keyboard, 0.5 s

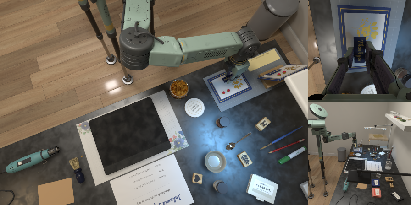R 329 820 319, 14 98 -10, 40 -15 -90, 23. Base. Camera 886, -1 97 24, 100 1 0

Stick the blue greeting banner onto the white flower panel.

> a17 f29 s12 i5 j7 x6
